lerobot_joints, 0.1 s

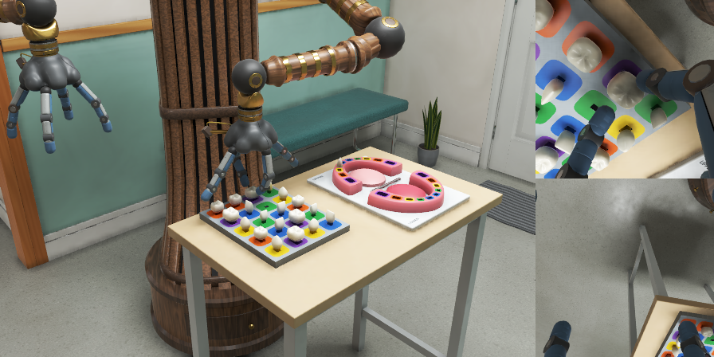R joints 74 77 -91 121 78 -96 -43, 557 -378 231, 0 0 -100, 0 100 0, 195, tips 0 -110 179, 109 0 179, 0 109 179, -109 0 179. L joints 38 64 -102 107 62 -87 104, 587 77 60, 0 0 -100, -84 -54 0, 38, tips 0 29 179, 144 0 160, 0 -29 179, -146 0 157. Torso joints 409. Base. Camera 1860 -43 689, -89 11 -43, 13 99 -2
{"right_j1.pos": 74.0, "right_j2.pos": 76.7, "right_j3.pos": -91.2, "right_j4.pos": 121.1, "right_j5.pos": 77.9, "right_j6.pos": -95.8, "right_j7.pos": -43.4, "right_grip.pos": 100, "right_thumb_x.pos": 0.0, "right_thumb_y.pos": -109.6, "right_thumb_z.pos": 178.9, "right_index_x.pos": 109.4, "right_index_y.pos": 0.0, "right_index_z.pos": 179.0, "right_middle_x.pos": 0.0, "right_middle_y.pos": 109.4, "right_middle_z.pos": 179.0, "right_ring_x.pos": -109.4, "right_ring_y.pos": 0.0, "right_ring_z.pos": 179.0, "left_j1.pos": 38.3, "left_j2.pos": 64.4, "left_j3.pos": -101.7, "left_j4.pos": 106.6, "left_j5.pos": 62.0, "left_j6.pos": -86.9, "left_j7.pos": 104.2, "left_grip.pos": 19, "left_thumb_x.pos": 0.0, "left_thumb_y.pos": 28.8, "left_thumb_z.pos": 178.8, "left_index_x.pos": 143.9, "left_index_y.pos": 0.0, "left_index_z.pos": 159.5, "left_middle_x.pos": -0.1, "left_middle_y.pos": -28.6, "left_middle_z.pos": 178.9, "left_ring_x.pos": -146.1, "left_ring_y.pos": 0.0, "left_ring_z.pos": 157.2, "t1.pos": 409.0, "forward.pos": 0.0, "left.pos": 0.0, "turn_left.pos": 0.0}

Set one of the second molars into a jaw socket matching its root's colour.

{"right_j1.pos": 74.0, "right_j2.pos": 76.7, "right_j3.pos": -91.2, "right_j4.pos": 121.1, "right_j5.pos": 77.9, "right_j6.pos": -95.8, "right_j7.pos": -43.4, "right_grip.pos": 100, "right_thumb_x.pos": 0.0, "right_thumb_y.pos": -109.6, "right_thumb_z.pos": 178.9, "right_index_x.pos": 109.4, "right_index_y.pos": 0.0, "right_index_z.pos": 179.0, "right_middle_x.pos": 0.0, "right_middle_y.pos": 109.4, "right_middle_z.pos": 179.0, "right_ring_x.pos": -109.4, "right_ring_y.pos": 0.0, "right_ring_z.pos": 179.0, "left_j1.pos": 38.5, "left_j2.pos": 63.6, "left_j3.pos": -102.4, "left_j4.pos": 106.0, "left_j5.pos": 61.0, "left_j6.pos": -86.2, "left_j7.pos": 103.9, "left_grip.pos": 19, "left_thumb_x.pos": 0.0, "left_thumb_y.pos": 28.3, "left_thumb_z.pos": 178.8, "left_index_x.pos": 146.3, "left_index_y.pos": 0.0, "left_index_z.pos": 157.6, "left_middle_x.pos": -0.1, "left_middle_y.pos": -28.7, "left_middle_z.pos": 178.9, "left_ring_x.pos": -146.7, "left_ring_y.pos": 0.0, "left_ring_z.pos": 157.1, "t1.pos": 409.2, "forward.pos": 0.1, "left.pos": 0.0, "turn_left.pos": 0.0}
